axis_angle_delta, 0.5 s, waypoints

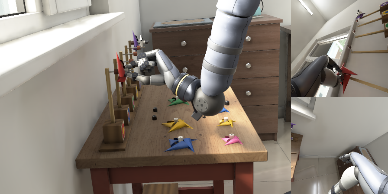R 545 -226 419, 0 0 -100, 100 0 0, 96, tips 15 -12 123, 21 106 124, 4 106 125, -13 107 122, -28 104 102. L 412 599 197, 83 55 0, -41 62 -67, 0, tips 15 -38 124, 15 -61 125, 7 -44 67, -10 -41 60, -21 -40 54. Base. Camera -214 1243 393, 64 -71 -29, -76 -65 -8

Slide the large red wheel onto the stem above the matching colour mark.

right position: 0.0 0.0 0.0; thumb: 0.0 0.0 0.0
left position: 0.3 0.2 0.1; rotation: -0.72 0.45 0.54 0.1; thumb: 0.0 -0.4 -0.1; index: 0.0 0.4 -0.1; middle: 0.0 0.0 0.0; ring: 0.0 0.0 0.0; little: 0.0 0.0 0.0
base: 0.0 0.0 0.0
